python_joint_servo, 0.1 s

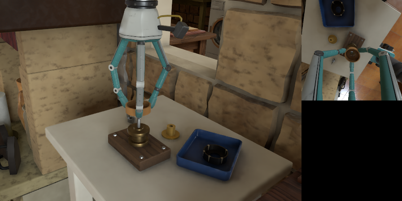R joints 125 37 -118 125 103 -70 -91, 508 -96 873, 0 0 -100, -99 15 0, 46, tips 0 -28 199, 26 15 199, -26 15 199. Torso joints 254. Base. Camera 162 -511 1130, 62 67 -41, 75 -66 4
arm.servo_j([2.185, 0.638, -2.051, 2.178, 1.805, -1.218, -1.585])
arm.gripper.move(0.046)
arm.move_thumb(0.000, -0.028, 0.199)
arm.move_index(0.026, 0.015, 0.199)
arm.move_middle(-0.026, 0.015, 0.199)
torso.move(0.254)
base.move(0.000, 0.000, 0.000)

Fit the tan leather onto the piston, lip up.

arm.servo_j([2.184, 0.637, -2.052, 2.179, 1.802, -1.218, -1.582])
arm.gripper.move(0.032)
arm.move_thumb(0.000, -0.019, 0.197)
arm.move_index(0.014, 0.008, 0.195)
arm.move_middle(-0.016, 0.007, 0.196)
